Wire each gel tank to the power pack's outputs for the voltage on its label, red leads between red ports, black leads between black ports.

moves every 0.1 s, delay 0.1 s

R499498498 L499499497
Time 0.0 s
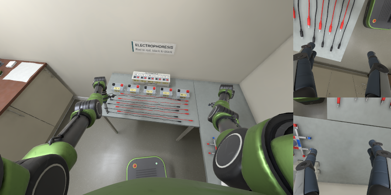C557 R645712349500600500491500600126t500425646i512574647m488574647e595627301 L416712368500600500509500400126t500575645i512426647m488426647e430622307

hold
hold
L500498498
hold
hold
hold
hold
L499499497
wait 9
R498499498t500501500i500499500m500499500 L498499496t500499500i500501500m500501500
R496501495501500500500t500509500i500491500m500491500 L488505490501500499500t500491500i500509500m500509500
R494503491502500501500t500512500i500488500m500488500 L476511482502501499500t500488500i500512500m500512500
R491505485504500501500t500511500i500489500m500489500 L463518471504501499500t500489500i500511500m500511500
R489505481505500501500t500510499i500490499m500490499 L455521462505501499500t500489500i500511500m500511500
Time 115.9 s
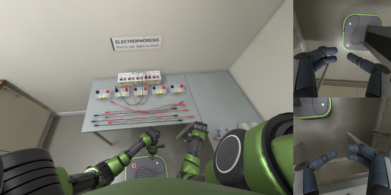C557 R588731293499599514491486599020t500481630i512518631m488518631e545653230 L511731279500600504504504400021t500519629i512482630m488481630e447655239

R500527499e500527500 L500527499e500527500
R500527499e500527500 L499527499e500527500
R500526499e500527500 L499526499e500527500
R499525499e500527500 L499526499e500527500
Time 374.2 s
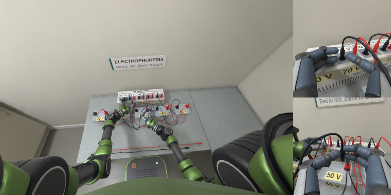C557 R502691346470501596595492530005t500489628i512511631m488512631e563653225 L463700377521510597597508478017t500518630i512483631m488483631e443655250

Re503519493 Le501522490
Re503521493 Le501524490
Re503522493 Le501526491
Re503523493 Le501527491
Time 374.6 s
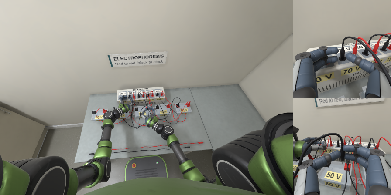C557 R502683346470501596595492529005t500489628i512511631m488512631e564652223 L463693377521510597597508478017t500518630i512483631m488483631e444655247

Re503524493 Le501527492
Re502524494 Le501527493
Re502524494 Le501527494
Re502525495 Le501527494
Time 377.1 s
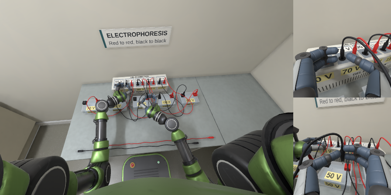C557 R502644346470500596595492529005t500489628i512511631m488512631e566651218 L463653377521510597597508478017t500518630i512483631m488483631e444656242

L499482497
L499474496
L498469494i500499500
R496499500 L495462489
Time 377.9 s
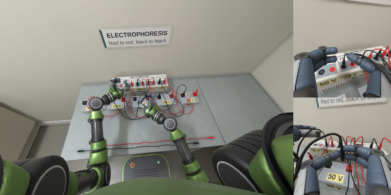C557 R498644347470499595595492530005t500489628i512511631m488512631e566652221 L459636372519511598598508480021t500519630i512482631m488481631e444656240

R436491512506494500500 L450487456497490498500
R434492512505494500500 L450489456497490498500t500500499
R434492512504494500500 L451490457496490498500
R434494511503494500500 L453492458496490498500
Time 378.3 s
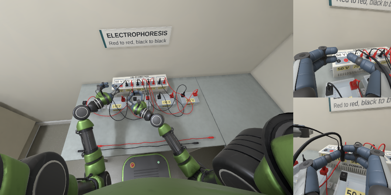C557 R478641352464492593593490535005t500489628i512511631m488512631e563655236 L443631357509514599599505490021t500519630i512482631m488481631e448656229

R434495510502495499500 L455494460496490498500
R434497509501495499500 L457497462497490498500
R433498508500495499500 L459500463497491499500t500500501
R433499507500495499500 L459502465497491499500
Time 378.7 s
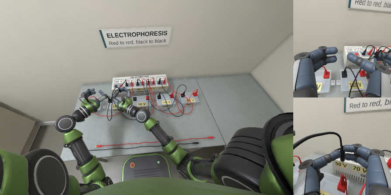C557 R455639356459490591591489540005t500489628i512511631m488512631e552656250 L427629344498519598600502501021t500519629i512482631m488481631e454655224

R433500506499494499500 L460504466497491499500
R434499504498494500500 L460504468497491499500
R434499501498493500500 L462505469497492499500
R434499497497492500500 L462506469497492500500
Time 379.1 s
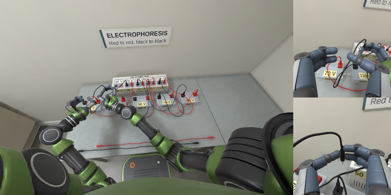C557 R432639358453490588588488546005t500489628i512511631m488512631e538654261 L413631332489522597599501512021t500519630i512482631m488481631e460654224

R434500494497491499500 L463507469497492499500
R435502490496490499500 L462508468497492499500
R436504486495490499500 L462508468497493499500
R439510482494489499500 L462509468497493499500
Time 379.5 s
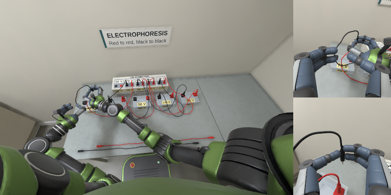C557 R409640357445493583584490554005t500489628i512511631m488512631e524648269 L399633322480526595598500520021t500519630i512482631m488481631e462654228

R445517481494490498500 L465509470497493499500
R462528485496492499500 L476509478
R480535491 L488509487499497500500
R496537497 L497507495
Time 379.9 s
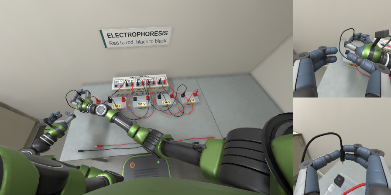C557 R389645351436499577577492564005t500489628i512511631m488512631e512641274 L387637312474529592596500528021t500519630i512482631m488481631e461655232

R502531500500500500500 L501506498
R504520500
R502510500500501499500
hold
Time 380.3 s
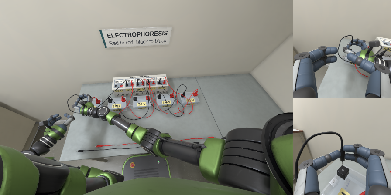C557 R388657351435500576576493565005t500489628i512511631m488512631e510640275 L386639311473529592596500529021t500519630i512482631m488481631e461655232

R501500499
hold
hold
hold
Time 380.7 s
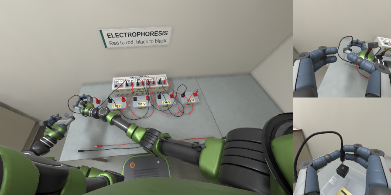C557 R388657351436500577576492564005t500489628i512511631m488512631e510640275 L386639311473529592596500529021t500519630i512482631m488481631e462655232

hold
hold
R502498498 L502499499
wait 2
R501498499
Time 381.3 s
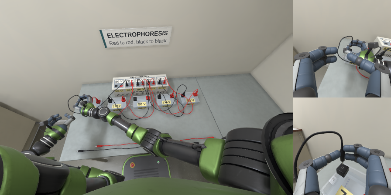C557 R388657350436500577576492564005t500489628i512511631m488512631e510640275 L386639311473529592596500529021t500519630i512482631m488481631e462655232

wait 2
R501502499500500501500
R502506499
R502509499500500502500
R502508499
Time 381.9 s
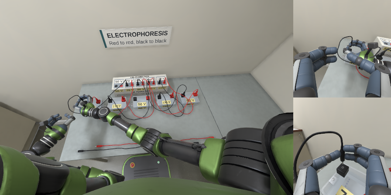C557 R388658351436500577576492564005t500489628i512511631m488512631e510640275 L386639311473529592596500529021t500519630i512482631m488481631e462655232

R502507499
R501505499
R501503499
R501501499
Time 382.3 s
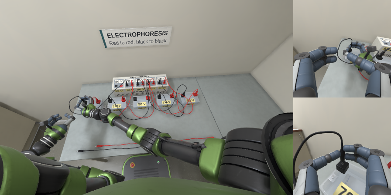C557 R388661350436499577576493564005t500489628i512511631m488512631e509639275 L386639311473529592596500529021t500519630i512482631m488481631e462655232

hold
hold
hold
R501501499t500507496i500493497m500492496
R502503499t500513492i500489494m500488493
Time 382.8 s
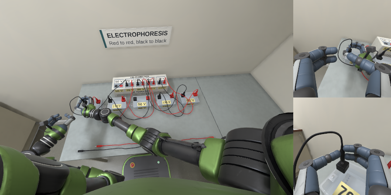C557 R388661351436499577576493564005t500489628i512511630m488512631e509639275 L386639311473529592596500529021t500519630i512482631m488481631e462655232

R502506499t500515490i500487493m500486492
R502509499
R501511499m500486492
R502513499i500487492
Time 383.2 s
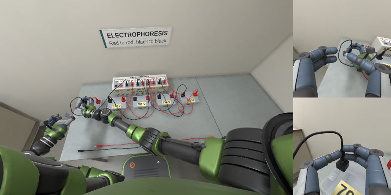C557 R388663351436499577576493564002t500491627i512510630m488511631e509639276 L386639311473529592596500529021t500519630i512482631m488481631e462655232

R502515499 L501499500
R502515499
R502514499
R503514499
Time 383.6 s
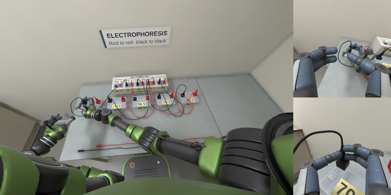C557 R387664351436498576576493564002t500491626i512510631m488511631e506638277 L386639311473529592596500529021t500519630i512482631m488481631e461655233

hold
hold
R502507499499500499500
R502501499
R502500499t500507496i500491494m500490494
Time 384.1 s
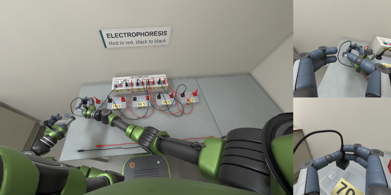C557 R387665351436498576576493564002t500492626i512510631m488511631e506637277 L386639311473529592596500529021t500519630i512482631m488481631e461655233

Rt500498501i500500498m500499498
Rt500491504i500505500m500505500
Rt500490504i500506500m500505499
Rt500491504i500506501m500505500
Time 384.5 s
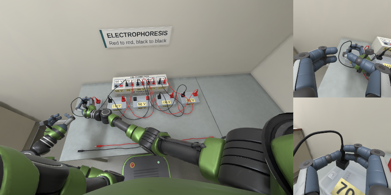C557 R388664350436499577576493564006t500489627i512512630m488513631e508638276 L386639311473529592596500529021t500519630i512482631m488481631e461655232

Rt500496501i500504500
Rt500499500i500501500m500503500
R502498499
Rt500501500
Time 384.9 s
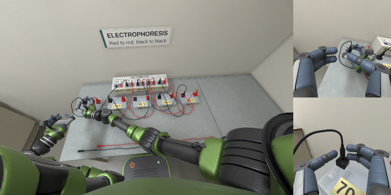C557 R388665350436499577576493564019t500481630i512517631m488517631e508638276 L386639311473529592596500529021t500519630i512482631m488481631e462655232

Rm500499500
hold
Rm500498500
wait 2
R504498496t500492500i500508500m500508500
R506496493t500483502i500517502m500517502
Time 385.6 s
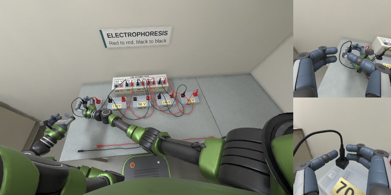C557 R388665350436499577576493564017t500482630i512517631m488517630e508638276 L386639311473529592596500529021t500519630i512482631m488481631e462655232

R510494488t500476513i500524513m500524513
R513491485t500481514i500524515m500519514
R517490480i500519514
R519489478t500493506i500516508m500507506
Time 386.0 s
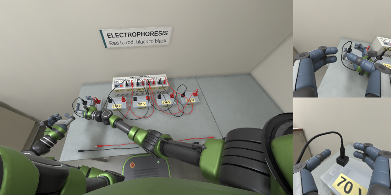C557 R391663347436499576576493564060t500461640i512539641m488538641e512642273 L386639311473529592596500529021t500519630i512482631m488481631e462655232

R515491483i500511505
R509494490i500507502
R504497497t500499500i500501500
Ri500497499
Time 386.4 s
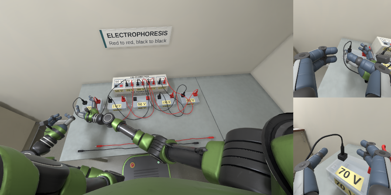C557 R395661342435499576576493564079t500454646i512555650m488545647e519646268 L386639311473529592596500529021t500519630i512482631m488481631e461655232

Ri500495499
Ri500495498 L501499499
Ri500495498
Ri500496498
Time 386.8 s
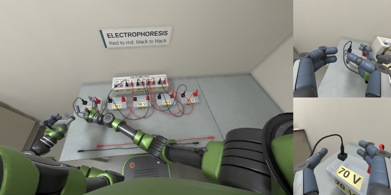C557 R396661342436499576576493564076t500454645i512548648m488545647e519647268 L386639311473529592596500529021t500519630i512482631m488481631e462655232

Ri500497498
R501497499 L501497499
R501492499e500493500 L501493499e500494500
R501487499e500487500 L501487499e500487500
R501481499e500480500 L501481499e501480500
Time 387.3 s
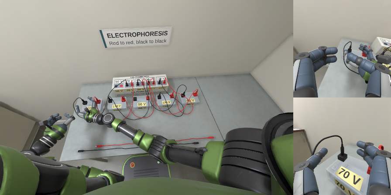C557 R396660342436499576576493564074t500454645i512544646m488545647e519647268 L386639311473529592596500529021t500519630i512482631m488481631e461655232

R501476499e500476500 L501476499e500477500
R501471499e500475500 L501471499e499475500
R501466499e501474500 L501466499e497474501
R501468499e501474500 L501468499e498474500
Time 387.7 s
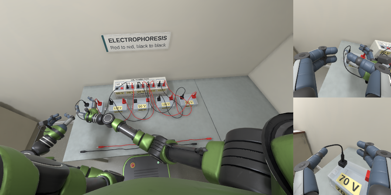C557 R396660342436499576576493564074t500454645i512545646m488545647e519648268 L386638311473529592596500529021t500519630i512482631m488481631e461656232

R501470499e500474500 L501471499e499474500
R501473499m500500499e500474500 L502473499e500474500
R501473499e500474500 L502473499e500474500
R501474499e500474500 L501474499e500474500
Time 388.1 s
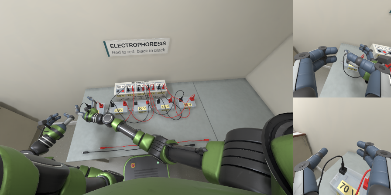C557 R396659342436499576576493564074t500454645i512545646m488545647e519648268 L386637311473529592596500529021t500519630i512482631m488481631e461656233

R501473499e500474500 L501473499e500474500
R501474499e500474500 L501474499e500474500
R501472499e500474500 L501472499e500474500
R502473499e500474500 L501473499e500474500
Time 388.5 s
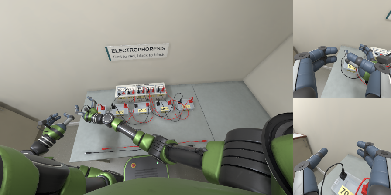C557 R396659342436499576576493564074t500454645i512545646m488545646e519648268 L386637311473529592596500529021t500519630i512482631m488481631e461656233

R502473499e500473500 L501474499e500474500
R502473499e500473500 L501473499e500473500
R501472499e500473500 L501472499e500473500
R501473499e499473500 L502472499e500473500
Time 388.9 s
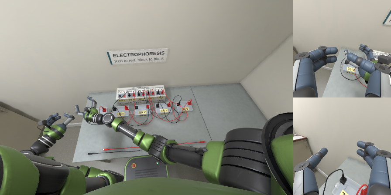C557 R396659342436499576576493564074t500454645i512545646m488545646e520648268 L386637311473529592596500529021t500519630i512482631m488481631e461656233

R501473499e499473500 L502473499e500474500
R501473499e500473500 L502473499e500474500
R501472499e500473500 L501473499e500474500
R501471499e500473500 L501472499e499474500
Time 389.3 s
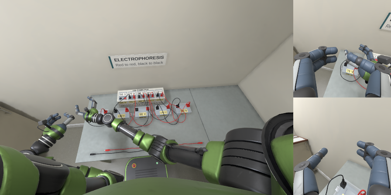C557 R396659342436499576576493564074t500454645i512545646m488545646e520648268 L386637311473529592596500529021t500519630i512482631m488481631e461656232

R501473499e500473500 L501473499e500474500
R501473499e500473500 L501473499e500474500
R502473499e500473500 L501473499e500474500
R502472499e500473500 L501472499e500473500
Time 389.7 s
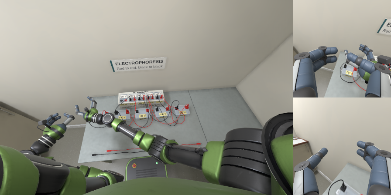C557 R396659342436499576576493564074t500454645i512545646m488545646e519648268 L386637311473529592596500529021t500519630i512482631m488481631e461656232

R502473499e500473500 L502474499e501473500
R501477499e499473501 L502477499e502473499
R501482499e498476501 L502483499e503476499
R501488499e499483501 L501488499e502484500
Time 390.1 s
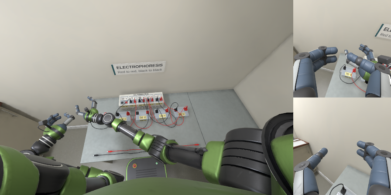C557 R396660342436499576576493564074t500454645i512545646m488545646e520648268 L386638311473529592596500529021t500519630i512482631m488481631e461656232

hold
hold
hold
R514506498500498499500 L504505499498502502500t500499500i500501500m500502500
R528514497500497497500 L508513499495504504500t500498498i500502499m500502499
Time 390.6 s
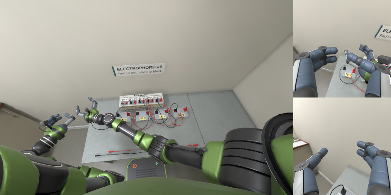C557 R396661342436499576576493564074t500454645i512545646m488545646e519647268 L386639311473529592596500529021t500519630i512482631m488481631e462655232

R546525495500495495500 L512521500493506506500t500499500i500501500m500501500
R555529493500494493500 L515525500492508508500i500501500m500501500
R561532491500494492500 L516528500491509508500
R562532490500494491500 L516530500490509508500
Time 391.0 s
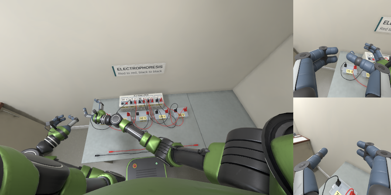C557 R408668341432503573573490568074t500454645i512545646m488545646e530651264 L389645311476534591597507523018t500518629i512483630m488483630e463655231

R562532490499494490500 L515531500490509508500
R562531491499494489500 L514531500490509508500
R563531491498494489500 L514531500490510509500
R563530490498494489500 L515531500490510509500
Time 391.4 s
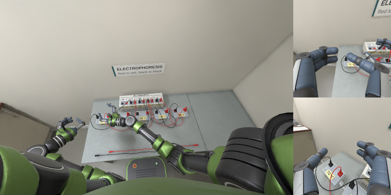C557 R428679337427512568566482573074t500454645i512545646m488545646e544655256 L394656312482542589598519511018t500518630i512483631m488483631e464654230

R563529489498494489500 L515531499490510509500
R563528489498494488500 L515531499490510508500
R564527488498494488500 L514531498490510508500
R564526488497495487500 L514530498490510508500
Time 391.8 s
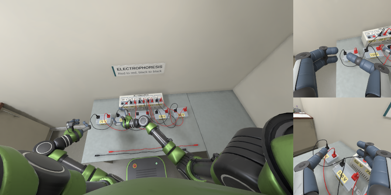C557 R449690334425523562557476578074t500454645i512545646m488545646e555656248 L399668312488551585596529497018t500518630i512483631m488483631e464654228

R563526487497495487500 L514530498490510509500
R563525487497496487500 L514531497490510509500
R563525486497496487500 L513531497490511509500
R564524485497496486500t500501500i500499500m500498500 L513531496490511508500
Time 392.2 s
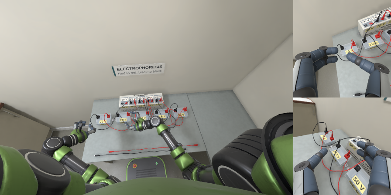C557 R471699330426536556548471583074t500454645i512545646m488545646e560656238 L403678311492559580591537482018t500518630i512483631m488483631e464654225

R564523485497496485500t500504500i500496500m500496500 L513530495489512508500
R564522485497496485500t500503498i500496496m500496496 L513529494489512508500
R563521485496497485500t500503500i500497499m500497499 L513529493489512508500
R563521484496497485500t500505500i500496499m500496499 L512529493489512507500
